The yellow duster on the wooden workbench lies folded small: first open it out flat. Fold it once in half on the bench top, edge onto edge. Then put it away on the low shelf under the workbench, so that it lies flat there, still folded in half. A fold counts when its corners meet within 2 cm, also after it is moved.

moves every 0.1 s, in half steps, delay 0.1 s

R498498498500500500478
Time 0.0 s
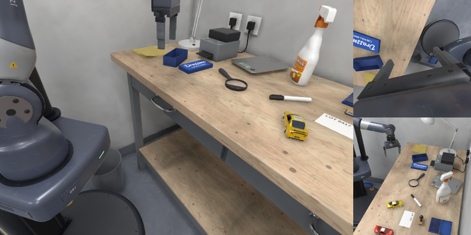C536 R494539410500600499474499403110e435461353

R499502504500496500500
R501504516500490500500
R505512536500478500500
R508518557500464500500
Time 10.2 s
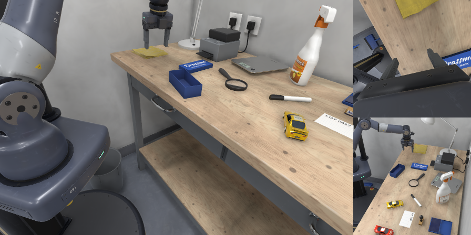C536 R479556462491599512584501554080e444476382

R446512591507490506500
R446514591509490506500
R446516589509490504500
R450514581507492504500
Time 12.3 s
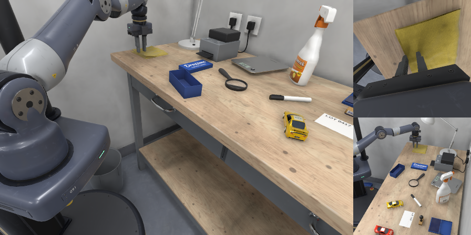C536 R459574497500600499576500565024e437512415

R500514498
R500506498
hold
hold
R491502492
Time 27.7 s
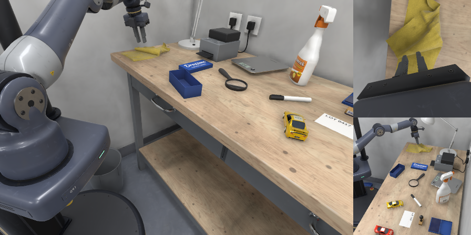C536 R458563504516598512589491456024e432507414

R456500478493534513500
R456498478495534515500
R458498479495534515500
R458496479493534513500
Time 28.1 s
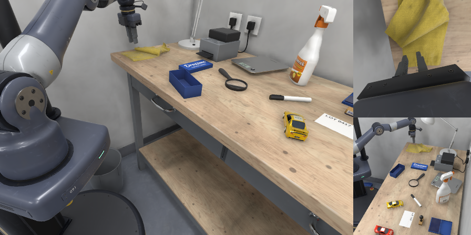C536 R448563500507600504576497435024e430505414

R461498481496530511500
R470498485496522509500
R486498491497512505500
R497500495500504502500
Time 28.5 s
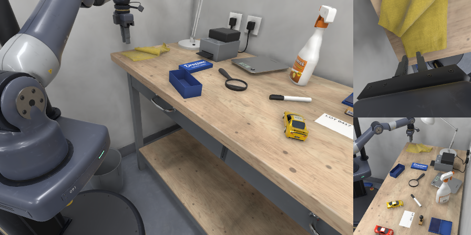C536 R441563497501600500561500421024e428504413

hold
R500498498
hold
R500500498
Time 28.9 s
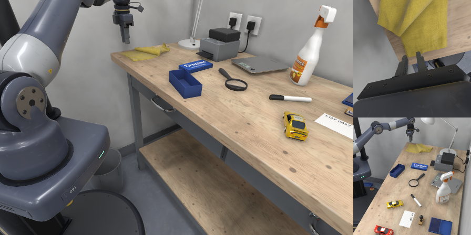C536 R441563497500600500561500420024e428503413

R500508498
R500518498
R500530498
R500538500
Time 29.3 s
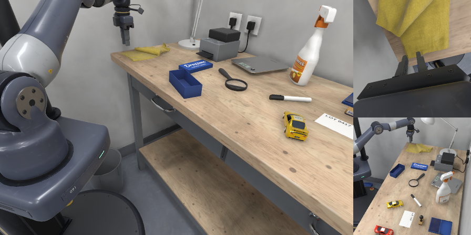C536 R441566497500600500561500421024e428504413

R500538500
R500532498
R500524498
R500518498
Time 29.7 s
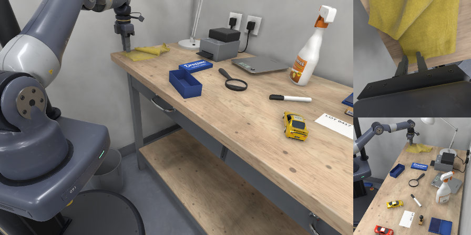C536 R441574497500600500561500421024e428505414

R500514498
R501512496
R500508498
R500506498
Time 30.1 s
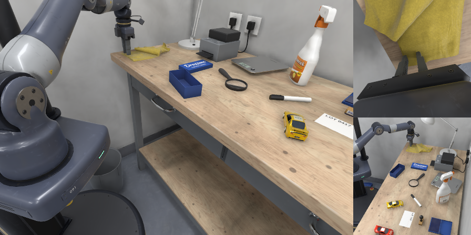C536 R441577497500600500561500421024e428506414

hold
hold
R501506496500500500497
hold
R500506498500500500497
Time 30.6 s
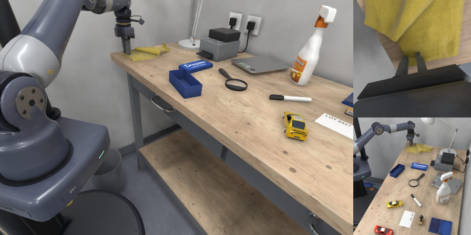C536 R441577497500600500561500421022e428506414

hold
R501506496498500500497
hold
R501506496500500500497
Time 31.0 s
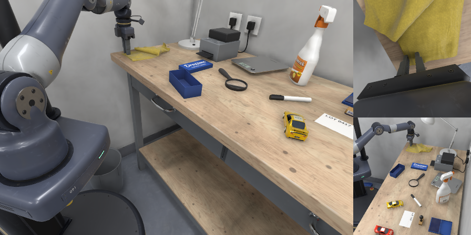C536 R441577497500600500561500421018e428506414

hold
R501506496500500500497
hold
R501506496498500500497
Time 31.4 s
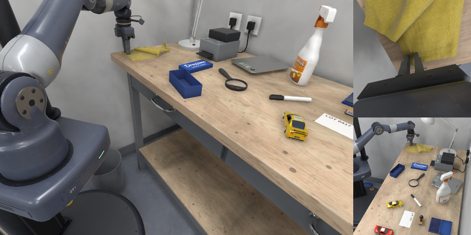C536 R441577497500600501561501421013e428506414

hold
R500506498500500500497
hold
R501506496500500500497
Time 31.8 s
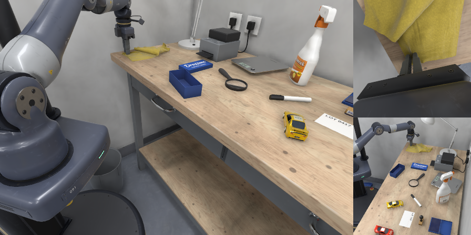C536 R441577497500600500561500421007e428506414

hold
hold
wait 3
R504494493
R507484487
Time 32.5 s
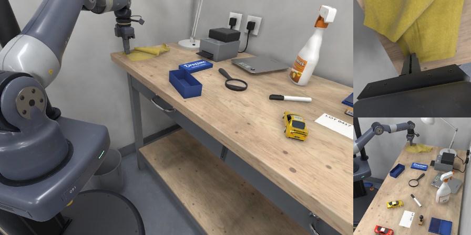C536 R441577497500600501561500421002e428506414

R515470479
R523462468
R532468458
R535476450502500502500
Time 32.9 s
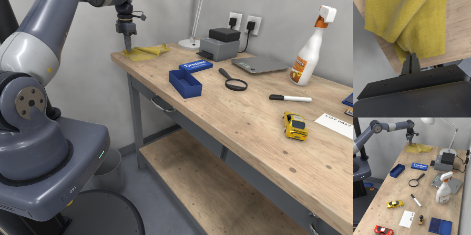C536 R445571492500600500561500421002e429500410

R540482445505500505500
R540488445509502506500
R538494447510502508500
R538494449512500509500
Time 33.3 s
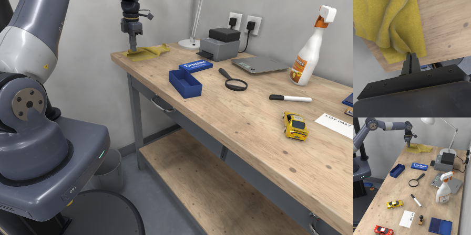C536 R453568481496600505560507420002e433488400

R540496449514500509500
R538498447516500512500
R538500449515500514500
R538502449517500514500
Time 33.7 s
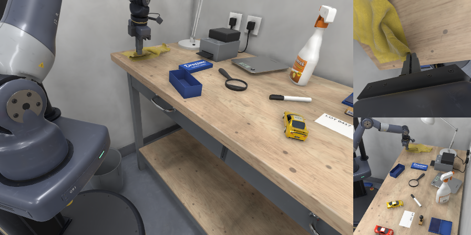C536 R462568468487597518559522422002e439477386

R537508451518500512500
R538512449516500512500
R537516451515500514500
R535518452516500512500
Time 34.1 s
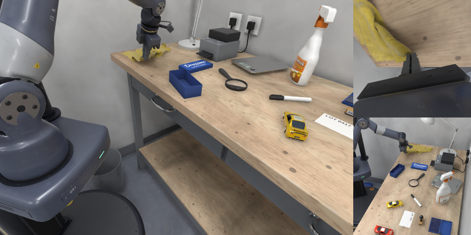C536 R469570459478593529556536426002e442474380

R529518459514500509500
R524516464509500506500
R518516473503500503500
R514512481502500502500
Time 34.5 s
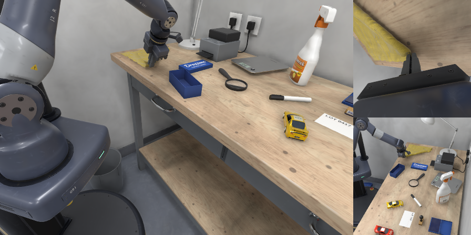C536 R475574451473589537554546429002e448473375

R506506489
hold
hold
hold
hold
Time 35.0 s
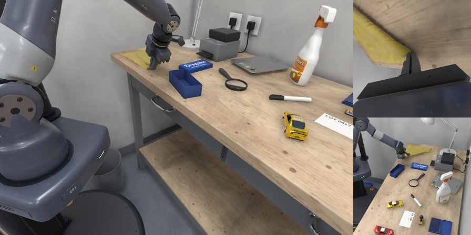C536 R477575449472588537553547429002e449473374

R500498498500500500522
R500496498
R500486498
R498472500502498498500
R494456507501492496500
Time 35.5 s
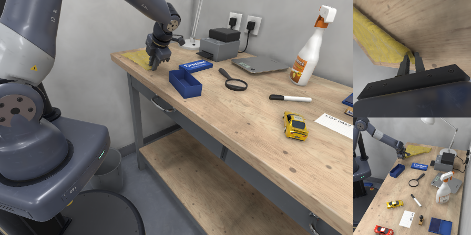C536 R477574449472588537553547429021e449473374

R490448516499486494500
R486460528500478490500
R482478537501470488500
R481492541501466488500
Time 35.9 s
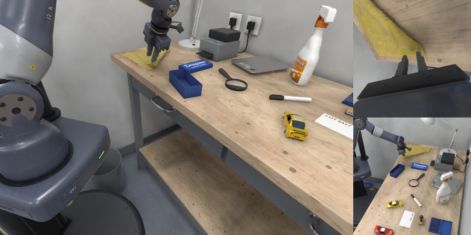C536 R475565453473590535563544436024e446472374

R481496541501466486500
R481498539501468486500
R481496539503468486500
R481496541503466486500
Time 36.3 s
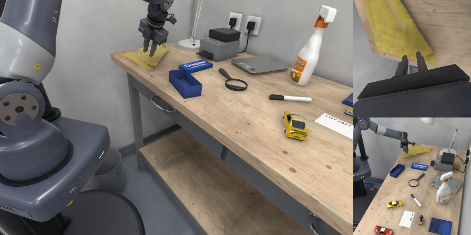C536 R471564462474592528581537454024e445475380

R481496541501466486500
R483498539501468486500
R483498539501468486500
R481496541501466484500
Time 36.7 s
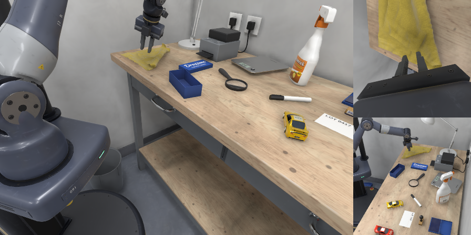C536 R467563472478595522594527480024e443481389

R481498541501466486500
R483498541501468486500
R485496540503468486500
R481496539503468486500
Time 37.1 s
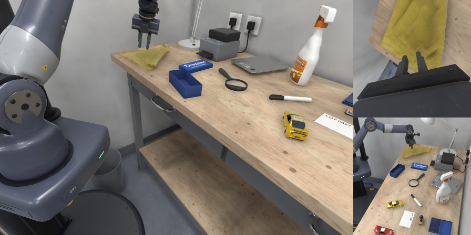C536 R464563482484597517599516504024e441486396

R483498541501468486500
R483498541501466486500
R483496541501466486500
R487496534501474488500
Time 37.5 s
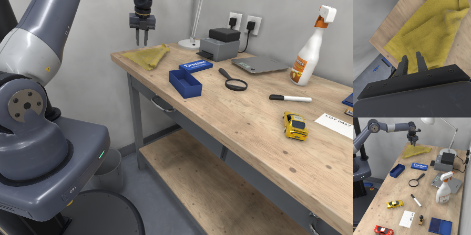C536 R460563490489598515596507526024e439492402

R491498525502480490500
R496498511
hold
R500498498500500500500
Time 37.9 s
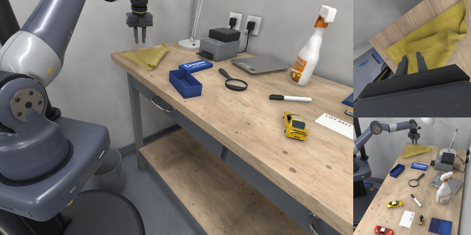C536 R458562496494599514591500541024e437497407

hold
hold
R498508498495500497500
R498520498489500496500
